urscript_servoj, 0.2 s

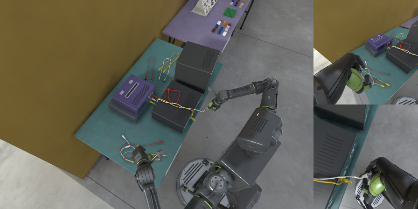R joints 69 74 -90 128 64 -70 147, 372 -255 131, 14 62 -77, 12 -78 -61, 2, tips 17 34 107, 19 56 108, 6 46 62, -11 43 55, -22 42 50. L joints 87 95 -58 119 106 -71 36, 378 334 419, 1 -42 -91, -100 0 -1, 11, tips 18 -28 106, 17 -66 108, 7 -43 74, -10 -40 66, -21 -40 59. Torso joints 452. Base. Camera 138 497 1391, 37 -36 -86, -70 -71 0
servoj([1.1981, 1.2916, -1.5671, 2.2262, 1.1227, -1.2299, 2.5707]) # right
rq_move(250) # right
set_thumb([0.017, 0.034, 0.107]) # right
set_index([0.019, 0.056, 0.108]) # right
set_middle([0.006, 0.046, 0.062]) # right
set_ring([-0.011, 0.043, 0.055]) # right
set_little([-0.022, 0.042, 0.050]) # right
servoj([1.5121, 1.6569, -1.0058, 2.0831, 1.8574, -1.2365, 0.6342]) # left
rq_move(225) # left
set_thumb([0.018, -0.028, 0.106]) # left
set_index([0.017, -0.066, 0.108]) # left
set_middle([0.007, -0.043, 0.074]) # left
set_ring([-0.010, -0.040, 0.066]) # left
set_little([-0.021, -0.040, 0.059]) # left
set_torso([0.452])
set_base([0.000, 0.000, 0.0000])

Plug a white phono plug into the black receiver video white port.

servoj([1.2060, 1.2849, -1.5654, 2.2148, 1.1331, -1.2286, 2.4396]) # right
rq_move(255) # right
set_thumb([0.018, 0.044, 0.102]) # right
set_index([0.021, 0.047, 0.103]) # right
set_ring([-0.010, 0.043, 0.056]) # right
set_little([-0.022, 0.042, 0.051]) # right
set_index([0.017, -0.066, 0.107]) # left
set_little([-0.022, -0.040, 0.059]) # left
set_base([0.000, 0.000, -0.0003])
